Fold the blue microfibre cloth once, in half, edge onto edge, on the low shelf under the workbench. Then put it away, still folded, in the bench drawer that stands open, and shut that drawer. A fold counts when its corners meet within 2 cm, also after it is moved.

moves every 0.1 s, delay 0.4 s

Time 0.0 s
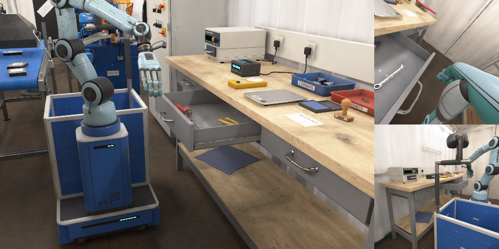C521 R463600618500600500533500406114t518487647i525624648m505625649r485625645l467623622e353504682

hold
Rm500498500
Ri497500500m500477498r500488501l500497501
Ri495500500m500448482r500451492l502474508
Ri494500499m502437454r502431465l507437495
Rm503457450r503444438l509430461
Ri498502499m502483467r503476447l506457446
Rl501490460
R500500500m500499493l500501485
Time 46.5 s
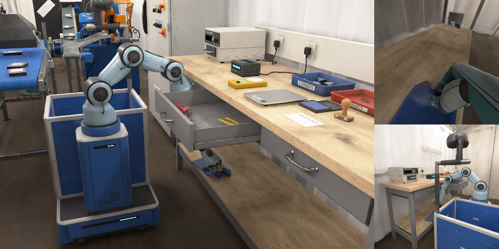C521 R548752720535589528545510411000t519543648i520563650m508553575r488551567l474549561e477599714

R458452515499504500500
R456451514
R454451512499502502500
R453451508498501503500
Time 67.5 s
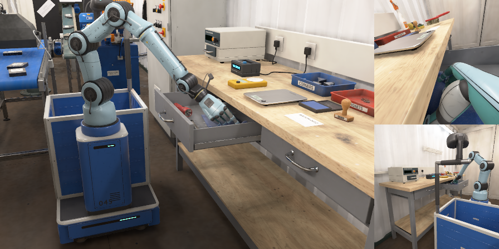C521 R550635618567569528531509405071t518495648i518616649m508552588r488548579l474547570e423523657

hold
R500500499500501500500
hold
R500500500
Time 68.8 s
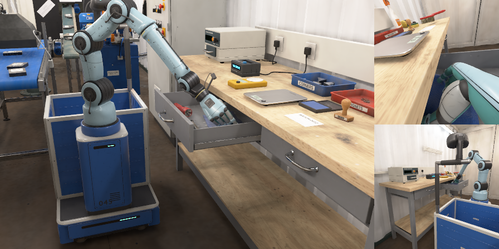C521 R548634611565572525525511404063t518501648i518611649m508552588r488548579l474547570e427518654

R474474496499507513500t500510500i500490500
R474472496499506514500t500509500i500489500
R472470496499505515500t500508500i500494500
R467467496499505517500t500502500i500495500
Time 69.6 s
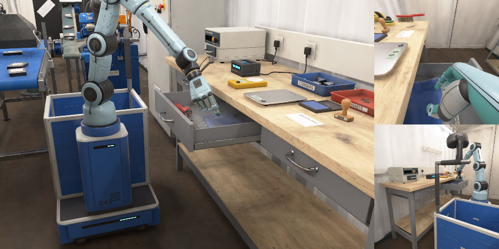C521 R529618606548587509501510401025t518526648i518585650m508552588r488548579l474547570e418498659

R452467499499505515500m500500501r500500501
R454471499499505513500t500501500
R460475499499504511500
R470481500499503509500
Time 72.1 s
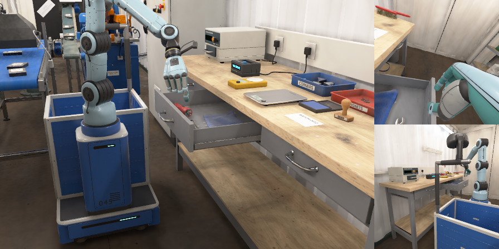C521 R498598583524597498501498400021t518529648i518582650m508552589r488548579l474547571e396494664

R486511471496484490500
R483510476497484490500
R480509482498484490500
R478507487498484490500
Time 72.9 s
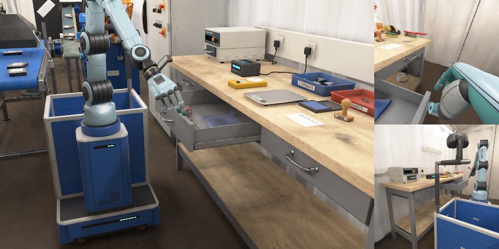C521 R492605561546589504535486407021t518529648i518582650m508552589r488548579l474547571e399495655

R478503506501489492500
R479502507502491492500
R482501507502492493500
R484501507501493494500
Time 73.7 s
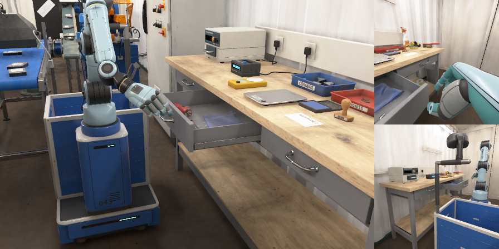C521 R478608562560578520556477420021t518529648i518582650m508552589r488548579l474547571e396497646

hold
hold
R502509501
R504519502
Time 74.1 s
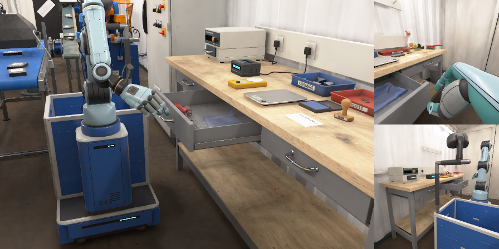C521 R475607564562575523559476423021t518529648i518582650m508552589r488548579l474547571e395497644

R507534504
R509543505
R511551506
R512552506
R515548507
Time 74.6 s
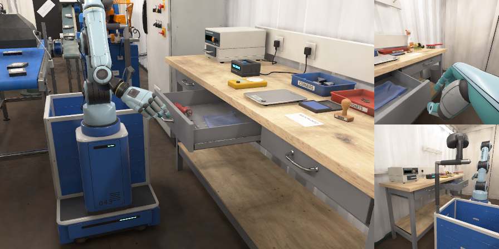C521 R476611564561575523559476423021t518529648i518582650m508552589r488548579l474547571e396498642

R519540509
R524526511
R528514512
R531505512
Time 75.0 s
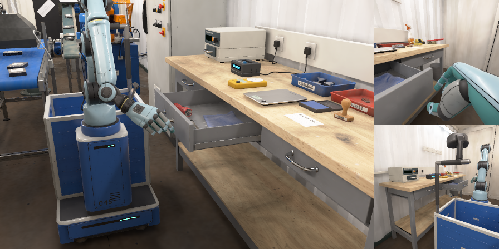C521 R480628566561575524559476423021t518529648i518582650m508552589r488548579l474547571e401503630

R535501512500500499500
R541500514501499498500
R549500517502499497500i500502500
R552500518502498497500
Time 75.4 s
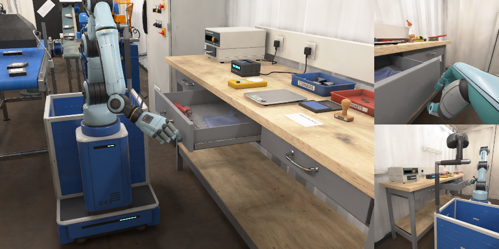C521 R488637570561575524559476423021t518529648i518582650m508552589r488548579l474547571e409508623

R553500518502498497500i500502500
R553500518502498496500i501502500
R553500518502498496500
R553499519502498496500i501502501
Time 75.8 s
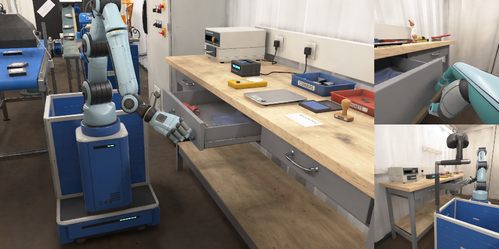C521 R502638575563574525559476422020t518529648i518581649m508552589r488548579l474547571e416510625

R553499519502498496500
R553499519502499496500
R553500518502499497500
R551500517502499497500
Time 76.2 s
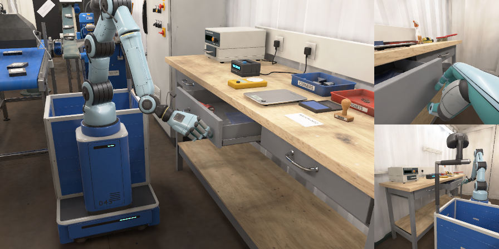C521 R520638582565571528559476423021t518529648i518583649m508552589r488548579l474547571e425512626

R548500516502498497500i501500500e528509503
R542500514e525508503
R536499512e521506504
R528499510i500499500
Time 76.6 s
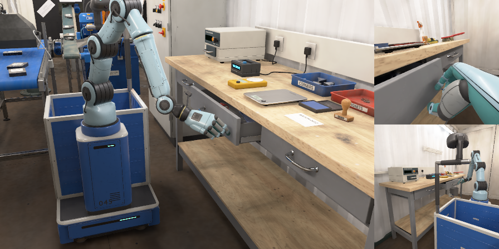C521 R536638587567568530559476423021t518529648i518584649m508552589r488548579l474547571e435516628

R522499507
R513499504i500499500
R506500502
hold
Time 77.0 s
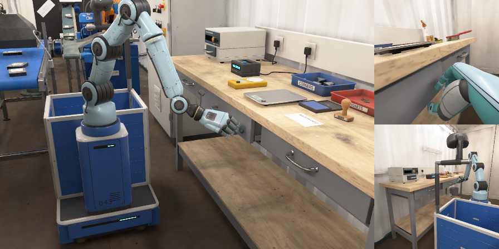C521 R552638593568566532560476424021t518529648i518583649m508552589r488548579l474547571e443519629

hold
R500500500
hold
hold
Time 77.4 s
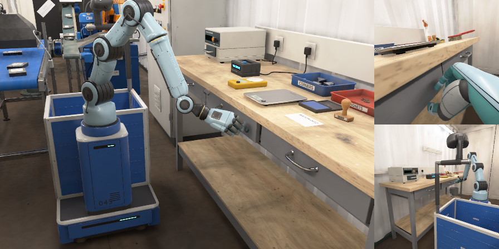C521 R556638595568566533560476424021t518529648i518583649m508552589r488548579l474547571e446520630

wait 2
R502499501
R504500501
R506500502
R507500502
R507499502
R507499502
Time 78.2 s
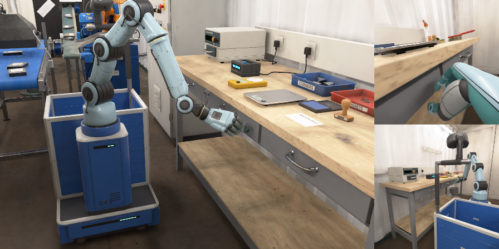C521 R557638595568566533560476424021t518529648i518583649m508552589r488548579l474547571e447520630

R506500502
R506500502
R508500503
R509500504i500502500
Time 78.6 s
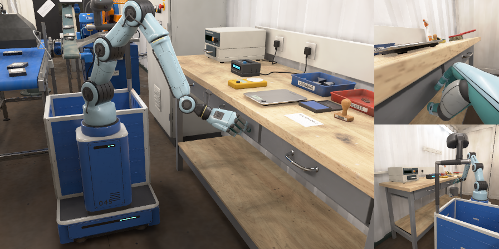C521 R559638596568566533560476424021t518529648i518583649m508552589r488548579l474547571e448521631

R500500500500500500500
R499500502
R500500502500499500500i501505501
R501500502i500504501
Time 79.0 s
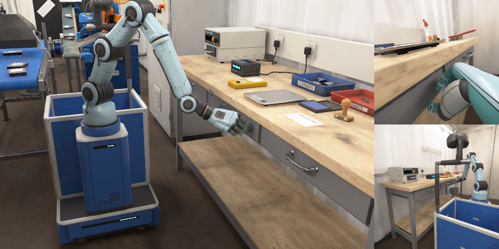C521 R560637596568566532559476423019t518529648i518580649m508552589r488548579l474547571e448521631

R501500501
hold
Rt500499500i501505501
R495500499t500495500i501509501
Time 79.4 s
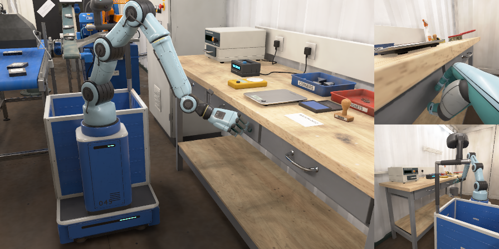C521 R560637596568566532559476423020t518529648i518582648m508552589r488548579l474547571e448521631

R484500496t500492500i501514501
R469497492499500501500t500490500i501518500
R455493490499501503500t500489500i500510499
R447484491498503507500t500489500i499506499
R443476495497505511500t500490500i499504500
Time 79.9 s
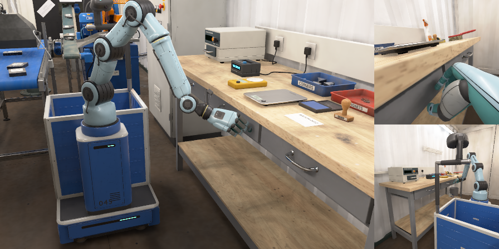C521 R559638596568566532559476423026t518526648i519587649m508552589r488548579l474547571e448521631

R445471499496506513500
R450472501496506513500
R462478502497505511500
R474485502498503508500
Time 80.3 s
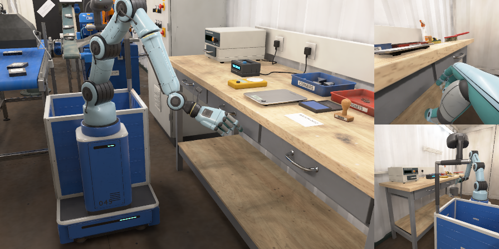C521 R544635592566570529559477422047t518512648i518601649m508552589r488548579l474547571e439516631

R486492501
hold
hold
hold
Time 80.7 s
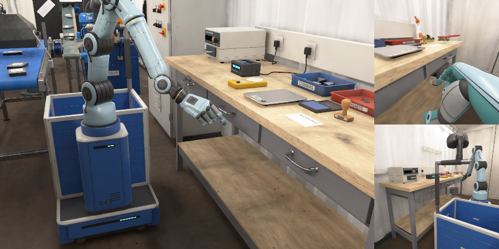C521 R527626592557579522556481419052t518508648i518604649m508552589r488548579l474547571e422505642

hold
hold
hold
hold
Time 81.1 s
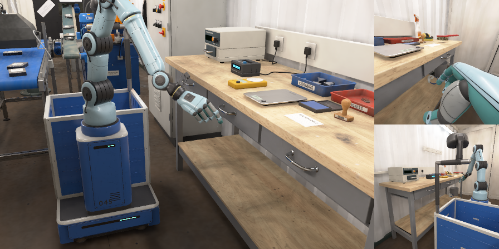C521 R525625592555581521556482419052t518508648i518604649m508552589r488548579l474547571e418503645

hold
hold
hold
hold
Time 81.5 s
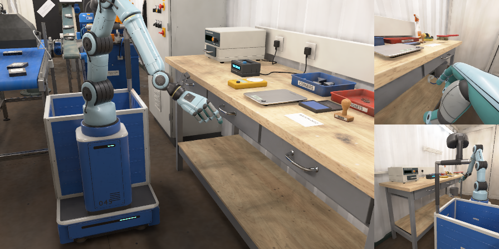C521 R525625592555581521556482419052t518508648i518604649m508552589r488548579l474547571e418503645

hold
hold
hold
hold
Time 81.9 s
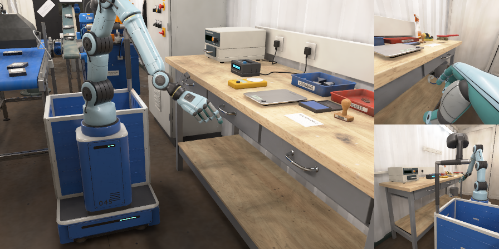C521 R525625592555581521556482419052t518508648i518604649m508552589r488548579l474547571e418503645

done
